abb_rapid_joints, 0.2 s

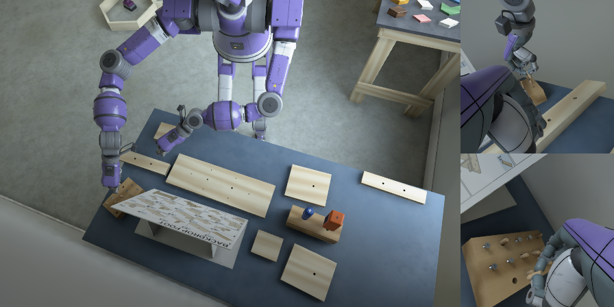R joints 91 54 -76 66 56 -43 13, 641 -431 75, 2 -26 -97, 100 9 0, 0, tips 18 36 105, 19 54 107, 7 44 64, -10 42 57. L joints 79 -2 -85 80 11 -39 65, 472 -281 77, 11 -43 -89, -73 58 -37, 0, tips 21 -44 80, 18 -48 125, 6 -44 75, -10 -40 66. Torso joints 419. Base. Camera 954 159 1194, -40 -12 -91, -12 99 -8
T_ROB_R: MoveAbsJ [90.5,54.4,-75.7,66.2,55.7,-42.7,13.4], vmax, fine, tool0;
T_ROB_R: g_MoveTo 0.0;
T_ROB_R: Set_thumb [17.8,36.2,105.4];
T_ROB_R: Set_index [19.4,54.3,107.5];
T_ROB_R: Set_middle [6.6,43.7,64.2];
T_ROB_R: Set_ring [-10.1,41.7,56.6];
T_ROB_L: MoveAbsJ [78.7,-1.8,-84.7,80.0,11.0,-38.6,64.5], vmax, fine, tool0;
T_ROB_L: g_MoveTo 0.0;
T_ROB_L: Set_thumb [21.2,-44.2,80.5];
T_ROB_L: Set_index [17.7,-47.7,124.5];
T_ROB_L: Set_middle [5.9,-43.7,74.7];
T_ROB_L: Set_ring [-10.1,-39.9,66.4];
Set_torso [419.5];
Set_base [0.0,0.0,0.0];

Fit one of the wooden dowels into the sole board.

T_ROB_R: MoveAbsJ [91.3,55.0,-75.3,67.1,56.1,-44.0,13.0], vmax, fine, tool0;
T_ROB_R: Set_thumb [18.7,41.4,103.1];
T_ROB_R: Set_index [20.0,49.5,105.0];
T_ROB_R: Set_middle [6.6,44.7,63.2];
T_ROB_R: Set_ring [-10.1,42.7,55.6];
T_ROB_L: Set_thumb [21.3,-44.5,80.8];
T_ROB_L: Set_index [17.3,-48.1,124.1];
T_ROB_L: Set_middle [5.9,-43.3,75.0];
T_ROB_L: Set_ring [-10.1,-39.9,66.3];
Set_base [0.1,0.1,0.0];
